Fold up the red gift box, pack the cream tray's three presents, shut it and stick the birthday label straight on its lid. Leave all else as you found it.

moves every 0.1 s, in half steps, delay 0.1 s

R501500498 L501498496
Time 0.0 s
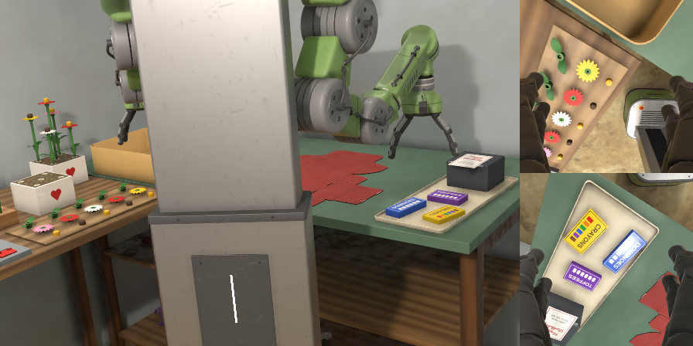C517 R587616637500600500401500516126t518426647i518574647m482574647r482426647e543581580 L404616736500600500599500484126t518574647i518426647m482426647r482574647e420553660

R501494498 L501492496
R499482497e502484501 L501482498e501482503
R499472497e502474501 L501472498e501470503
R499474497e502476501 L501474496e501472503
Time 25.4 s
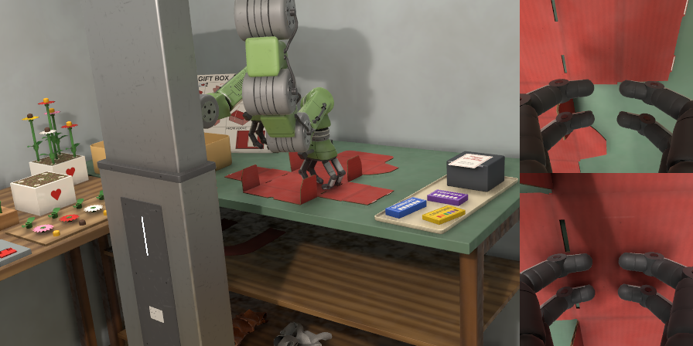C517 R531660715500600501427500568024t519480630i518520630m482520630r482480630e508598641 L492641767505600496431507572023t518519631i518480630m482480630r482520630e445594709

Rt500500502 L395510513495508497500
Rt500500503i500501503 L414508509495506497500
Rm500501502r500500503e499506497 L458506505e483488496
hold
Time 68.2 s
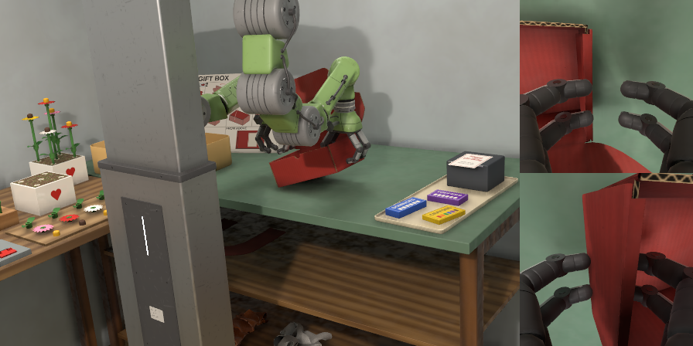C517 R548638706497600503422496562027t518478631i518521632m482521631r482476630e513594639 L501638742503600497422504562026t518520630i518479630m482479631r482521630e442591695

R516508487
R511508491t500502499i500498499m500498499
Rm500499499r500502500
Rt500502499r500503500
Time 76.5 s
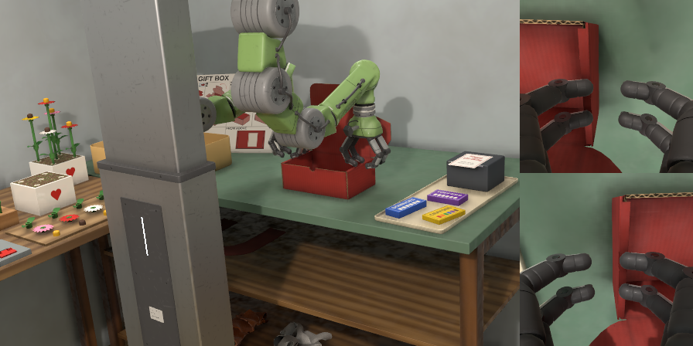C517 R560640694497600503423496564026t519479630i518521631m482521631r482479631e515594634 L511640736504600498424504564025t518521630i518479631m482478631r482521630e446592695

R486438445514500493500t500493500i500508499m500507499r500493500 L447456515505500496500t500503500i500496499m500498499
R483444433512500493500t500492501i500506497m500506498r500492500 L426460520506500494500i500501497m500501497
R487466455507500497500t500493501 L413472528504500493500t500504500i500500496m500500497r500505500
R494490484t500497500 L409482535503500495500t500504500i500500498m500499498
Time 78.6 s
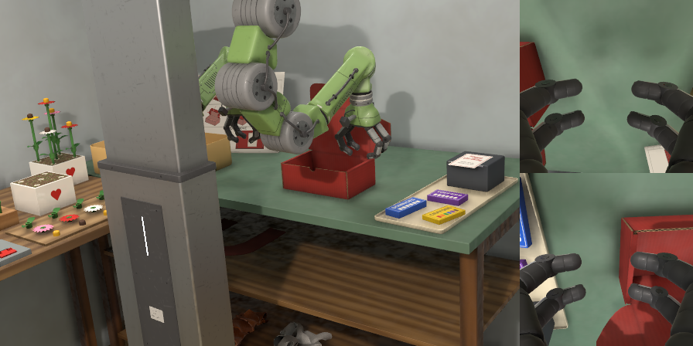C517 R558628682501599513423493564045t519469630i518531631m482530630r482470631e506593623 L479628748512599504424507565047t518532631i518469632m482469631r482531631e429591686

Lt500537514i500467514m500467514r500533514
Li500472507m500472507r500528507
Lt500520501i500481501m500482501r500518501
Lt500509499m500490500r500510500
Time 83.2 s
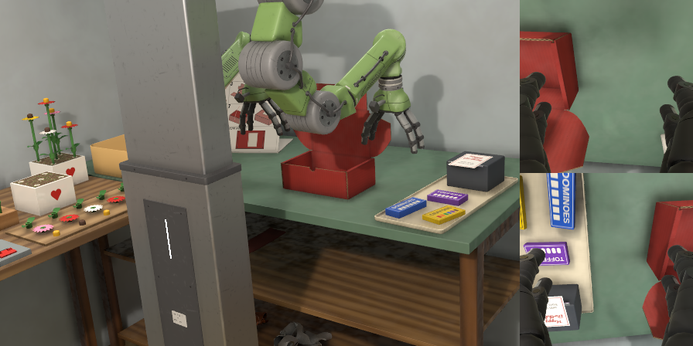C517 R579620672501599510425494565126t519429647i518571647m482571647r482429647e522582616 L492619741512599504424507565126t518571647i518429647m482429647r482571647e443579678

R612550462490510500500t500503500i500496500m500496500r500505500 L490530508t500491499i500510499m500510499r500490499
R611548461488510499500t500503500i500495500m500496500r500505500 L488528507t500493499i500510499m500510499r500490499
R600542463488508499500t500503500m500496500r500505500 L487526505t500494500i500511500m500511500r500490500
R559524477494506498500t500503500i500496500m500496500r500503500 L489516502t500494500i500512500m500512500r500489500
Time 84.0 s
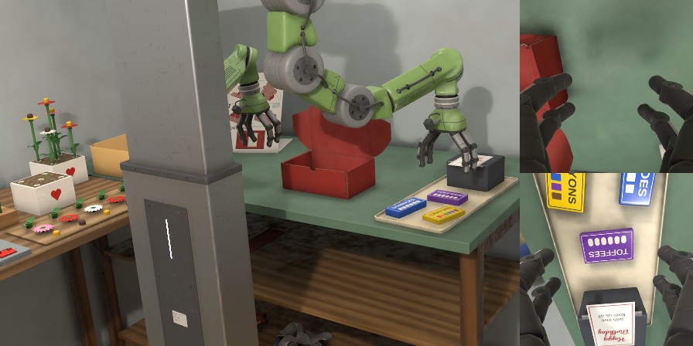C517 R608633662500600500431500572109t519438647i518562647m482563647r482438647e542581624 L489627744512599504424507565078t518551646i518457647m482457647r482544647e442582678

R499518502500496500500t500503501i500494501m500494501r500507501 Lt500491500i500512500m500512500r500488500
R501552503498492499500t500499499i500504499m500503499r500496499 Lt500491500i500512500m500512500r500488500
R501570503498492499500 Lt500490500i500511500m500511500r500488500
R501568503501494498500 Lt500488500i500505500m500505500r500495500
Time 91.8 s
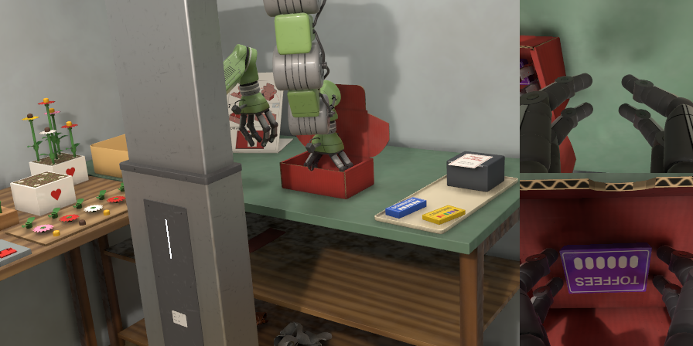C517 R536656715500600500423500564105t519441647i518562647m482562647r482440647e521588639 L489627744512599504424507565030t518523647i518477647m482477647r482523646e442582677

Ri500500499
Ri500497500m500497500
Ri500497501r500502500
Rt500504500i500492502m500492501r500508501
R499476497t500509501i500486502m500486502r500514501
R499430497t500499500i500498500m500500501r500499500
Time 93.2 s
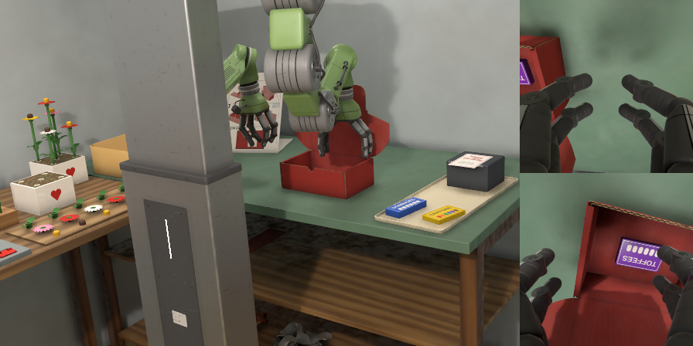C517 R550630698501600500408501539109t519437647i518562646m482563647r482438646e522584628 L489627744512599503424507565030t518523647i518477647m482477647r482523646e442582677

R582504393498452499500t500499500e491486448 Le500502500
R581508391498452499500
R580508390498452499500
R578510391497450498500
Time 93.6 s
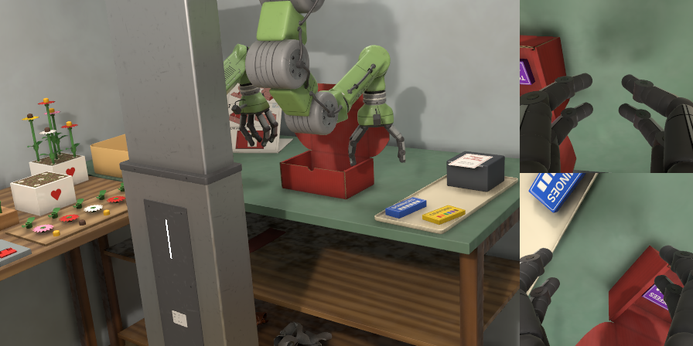C517 R568630675500600501400500504113t519435647i518564646m482564647r482436646e521582616 L489627744512599503424507565030t518523647i518477647m482477647r482523646e442582678

R577510390497450498500
R578510388498452499500
R580510390498452499500
R578510391497452498500
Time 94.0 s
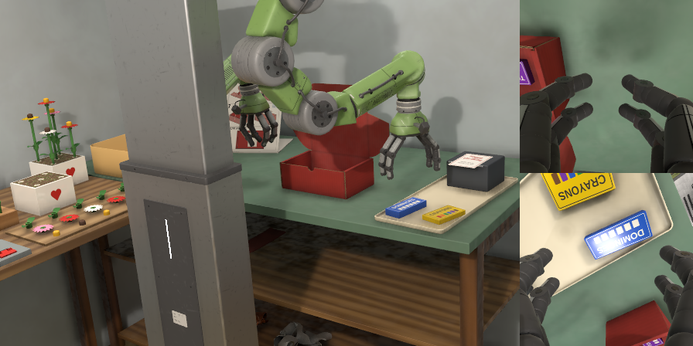C517 R585632651500600501405500468113t519435647i518564646m482564647r482436646e520580612 L489627744512599503424507565030t518523647i518477647m482477647r482523646e442583678

R561506413498462496500
R527502456499482497500
hold
hold
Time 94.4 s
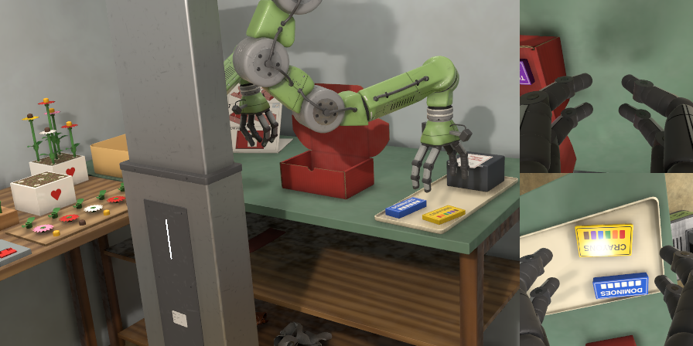C517 R598634634500600501417500444113t519435647i518564646m482564647r482436646e524579612 L490627744512599504424507565030t518523647i518477647m482477647r482523646e442583678

R498498499498500499500
R501518498e502516501 Le502510504
R503550499
R503570499
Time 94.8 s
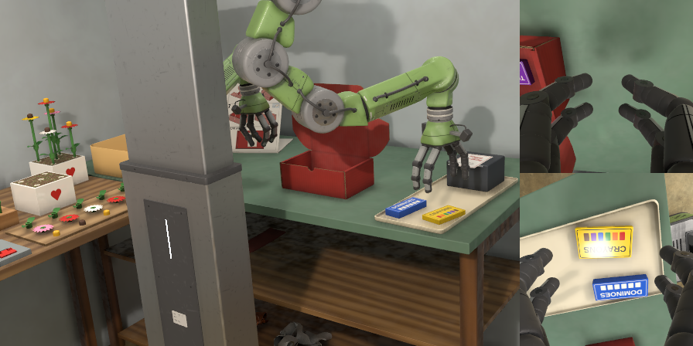C517 R598636634501600500417501444113t519435647i518564646m482564647r482436646e524580612 L489627744512599504424507565030t518523647i518477647m482477647r482523646e442583678

R503566499
R500560500
R498552499
R498536499
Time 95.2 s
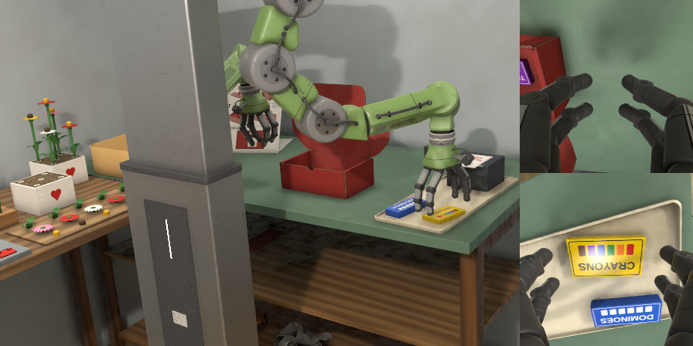C517 R599650634500600499417500444113t519435647i518564646m482564647r482436646e525585612 L490627744512599504424507565030t518523647i518477647m482477647r482523646e442584678

R498514499
R498502499
hold
Rt500506500i500495500m500495500r500506500
hold
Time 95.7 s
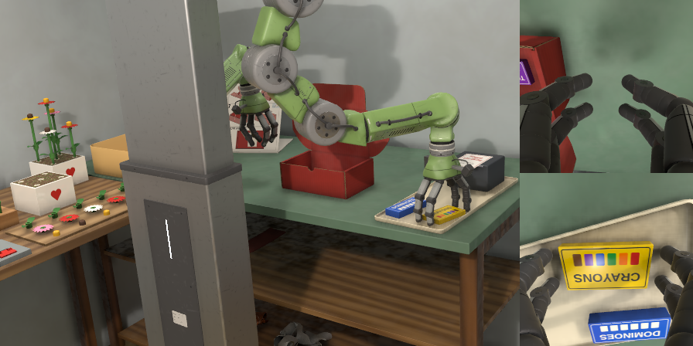C517 R599655634501600500417500444113t519435647i518564646m482564647r482436646e525587612 L489627744512599504424507565030t518523647i518477647m482477647r482523646e442584678

Ri500495500m500495500
Rt500502500i500494500m500495500r500506500
Rt500501500i500494500m500495500r500506500
Rt500501500i500494500m500495500r500506500
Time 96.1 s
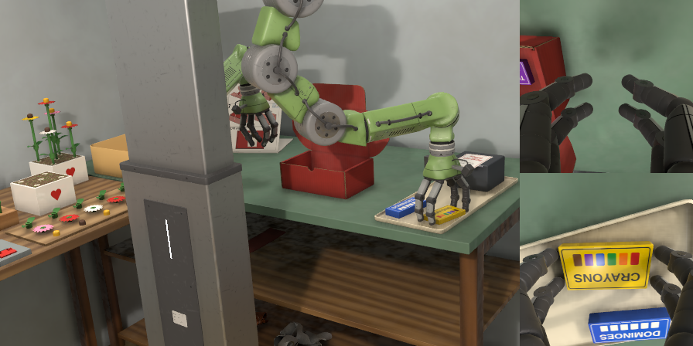C517 R599655634501600500417500444100t519442647i518557646m482558647r482443646e525587612 L489627744512599504424507565030t518523647i518477647m482477647r482523646e442584678

Rt500503500i500494500m500495500r500506500
Rt500503500i500494500m500495500r500501500
Rt500504500i500499500m500499500
Rt500504500
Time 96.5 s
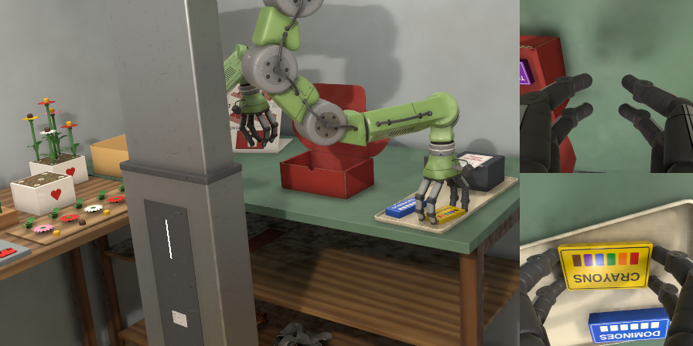C517 R599655634501600500417500444093t519444647i518553646m482554646r482445646e525587612 L489627744512599504424507565030t518523647i518477647m482477647r482523646e442584678

Rt500502501i500495501m500495501r500506501
Rt500505501i500487501m500488501r500512501
Rt500508500i500481500m500482500r500517500
Rt500510500r500517500
Ri500484500m500485500
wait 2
R498456499
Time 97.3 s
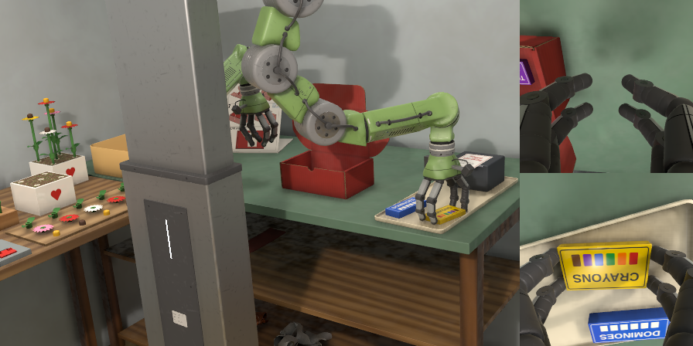C517 R599655634501600500417500444090t519445647i518551647m482552647r482446646e525587612 L489627744512599504424507565030t518523647i518477647m482477647r482523646e442584678

R497412501500502500500
R492398504500514500500
R487408513500530500500
R474426531500536500500
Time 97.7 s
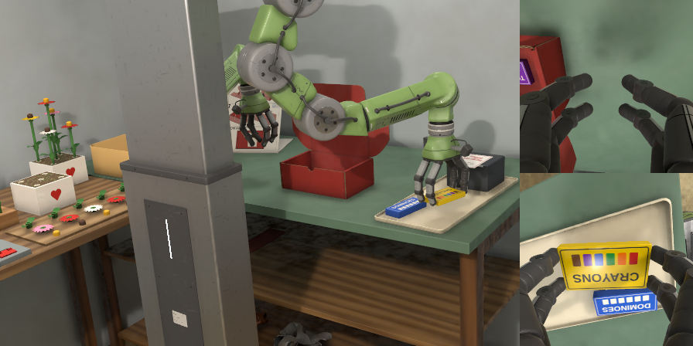C517 R598641635501600500415501448090t519445647i518551647m482552647r482446646e524583612 L489627744512599504424507565030t518523647i518477647m482477647r482523646e442584678

R462448549501538503500
R446470572501538503500
R433486588500538500500
R426496595500538500500
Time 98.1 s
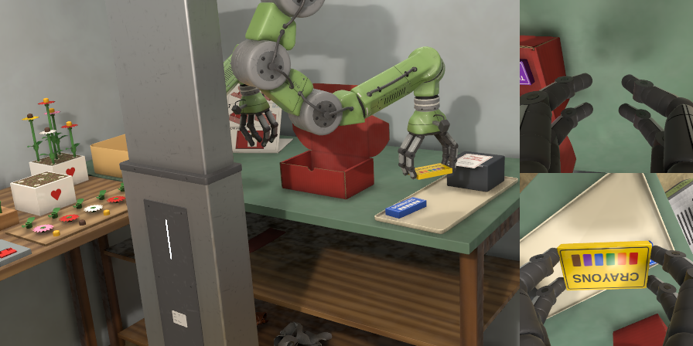C517 R590629646501600499403501474090t519445647i518551647m482552647r482446646e522581613 L489627744512599504424507565030t518523647i518477647m482477647r482523646e442584678

R425498597502538501500
R425500597503536502500
R422500597503536502500
R422500597502538501500
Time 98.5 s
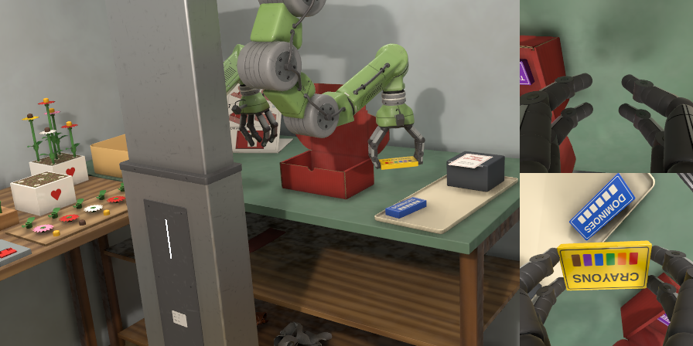C517 R575629667501600499400501502090t519445647i518551647m482552647r482446646e521583615 L489627744512599504424507565030t518523647i518477647m482477647r482523646e442584678

R425502597502538501500
R424504594502538501500
R421504592502538501500
R420506586503536502500
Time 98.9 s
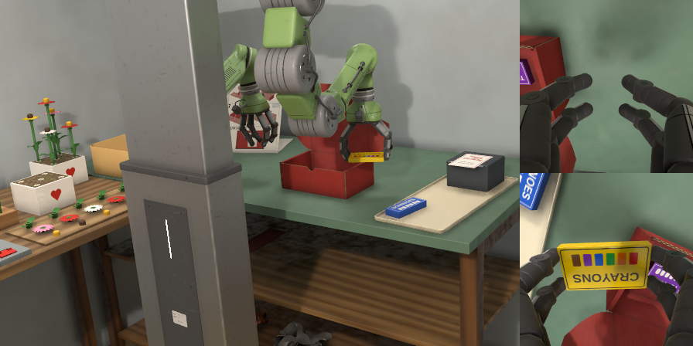C517 R558629688501600498405502531090t519445647i518551647m482552647r482446646e522585623 L489627744512599504424507565030t518523647i518477647m482477647r482523646e442584678

R420508583504536501500
R420510583503538499500
R424510577502534501500
R451504547503522502500
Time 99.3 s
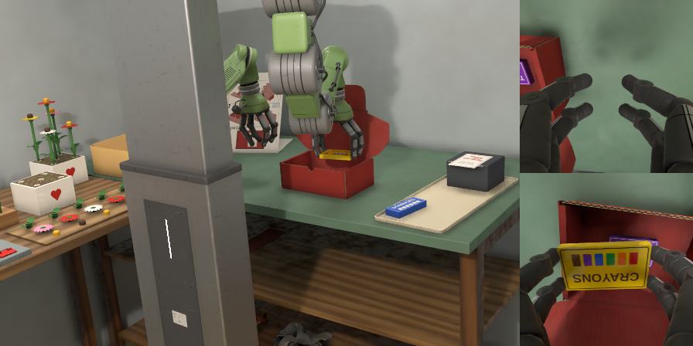C517 R541631707502600499418502557090t519445647i518551647m482552647r482446646e522586636 L489627744512599504424507565030t518523647i518477647m482477647r482523646e442584678

hold
hold
R502498497
R503504499
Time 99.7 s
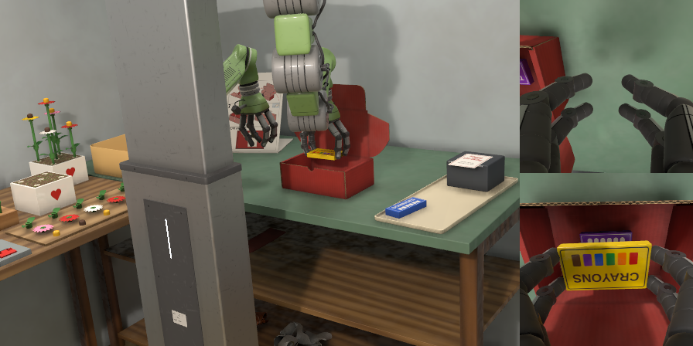C517 R535632714501600499423501564090t519445647i518551647m482552647r482446646e521586640 L489627744512599503424507565030t518523647i518477647m482477647r482523646e442584678

R506530506
R508558510
R507568507
R504564501
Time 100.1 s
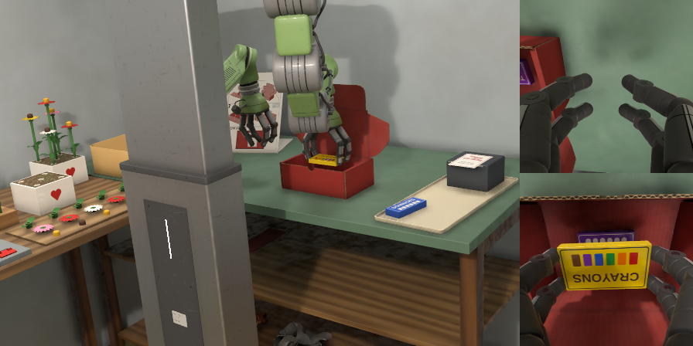C517 R536639715501600500423501564090t519445647i518551647m482552647r482446646e521588640 L489627744512599504424507565030t518523647i518477647m482477647r482523646e442584678

R501554498
R501542496t500507500i500488500m500489500r500513500
R499522497t500502500i500496500m500496500r500504500
R499508497t500499500i500501500m500501500r500499500
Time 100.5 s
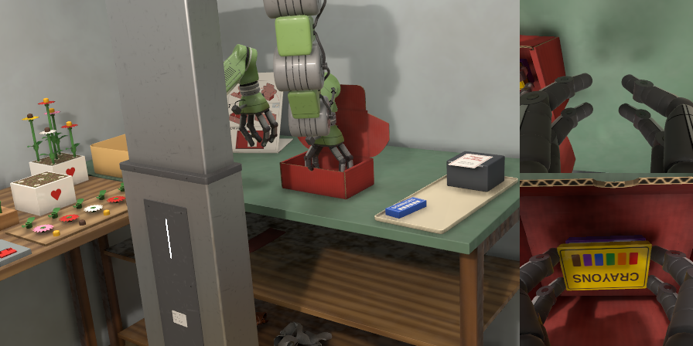C517 R537651716501600500423501564090t519445647i518552647m482552647r482446646e521590640 L489627744512599503424507565030t518523647i518477647m482477647r482523646e442584678

Rt500499500i500501500m500501500r500499500
Rt500498500i500502500m500502500r500499500
Rt500498500i500502500m500502500r500498500
Rt500495500i500507500m500506500r500494500
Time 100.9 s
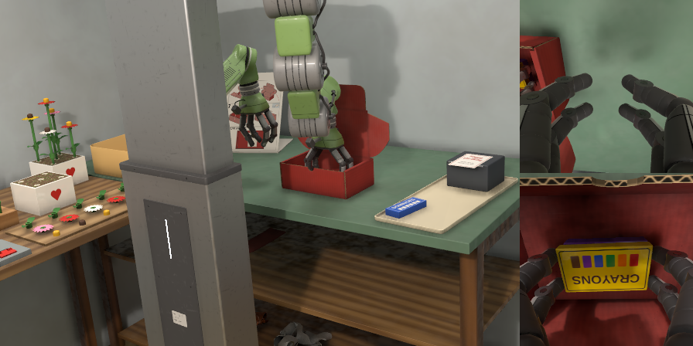C517 R537652716501600500423501564094t519443646i518553646m482554646r482444646e521590640 L489627744512599503424507565030t518523647i518477647m482477647r482523646e442584678

Rt500495500i500508500m500507500r500494500
hold
Rt500499500i500503500r500499500
hold
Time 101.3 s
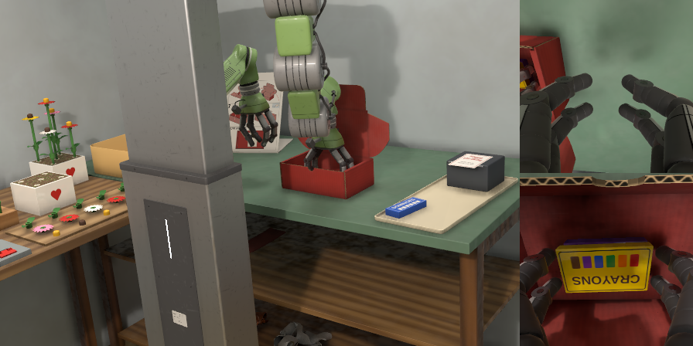C517 R537652715501600500423501564106t519438646i518561647m482560647r482438646e521590640 L489627744512599503424507565030t518523647i518477647m482477647r482523646e442584678

hold
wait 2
R499468497
R499436497
R499426497
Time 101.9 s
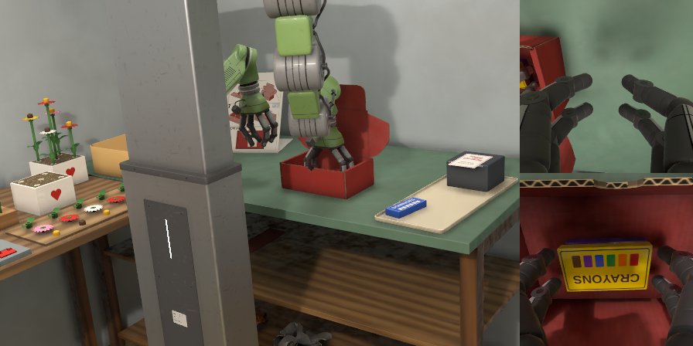C517 R537650715501600500423500564107t519438646i518561647m482561647r482438646e521590640 L489627744512599503424507565030t518523647i518477647m482477647r482523646e442584678

R502430494t500499500i500501500m500501500r500499500
R512440486
R521452476497504501500t500499500i500502500m500502500
R532468459497524501500t500497500i500503500m500504500r500497500
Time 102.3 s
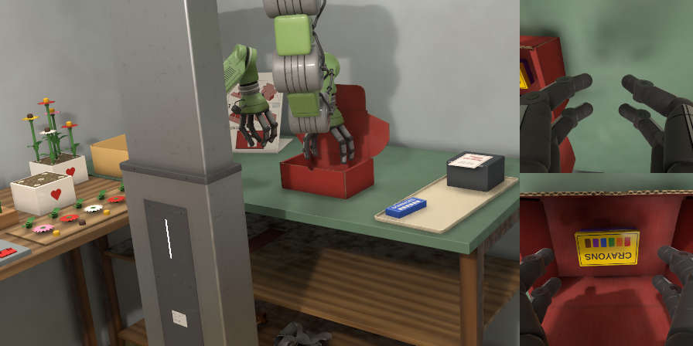C517 R538635714501600500423500564109t519437646i518562647m482562647r482438646e521587640 L489627744512599503424507565030t518523647i518477647m482477647r482523646e442584678

R541480446500546500500t500498500i500502500m500502500r500498500e506498466 Le502502501
R550488437500556500500t500495500i500505500m500505500r500494500
R555494433500558500500t500499500i500501500m500501500r500498500
R554498430498558499500t500494500i500506500m500506500r500494500
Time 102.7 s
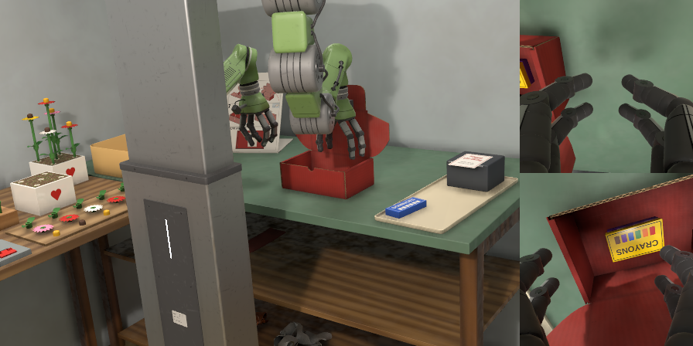C517 R546630703500600500445500584115t519434646i518565647m482565647r482435646e523587633 L489627744512599504424507565030t518523647i518477647m482477647r482523646e442584678

R551498431498558499500t500499500i500501500m500501500r500500501
R548500429498558499500t500495500i500505500m500505500r500496500
R545502427498556499500
R543506425498556499500r500497500
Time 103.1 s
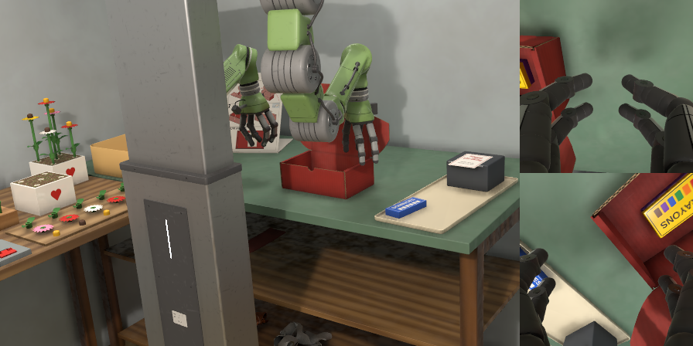C517 R558629688500600500487500599123t519430646i518569646m482569647r482431647e523589623 L489627744512599503424507565030t518523647i518477647m482477647r482523646e442584678

R542508424498556499500
R542508424500558500500
R540510423500558500500
R540510426499556497500
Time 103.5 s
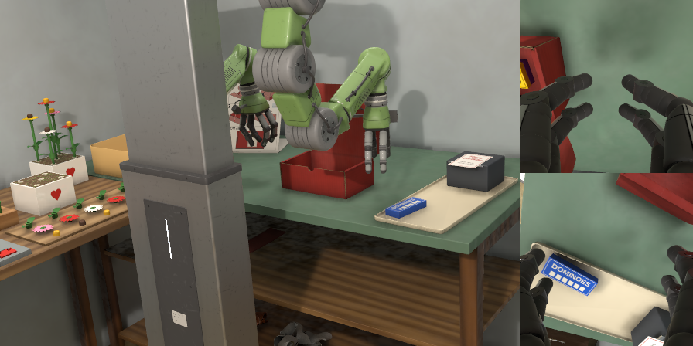C517 R567631671500600500531500595126t519427646i518572646m482572646r482428646e520591615 L489627744512599503424507565030t518523647i518477647m482477647r482523646e442584678

R539510425498556499500
R539508425498558499500
R538508429498554499500
R522504457498532499500
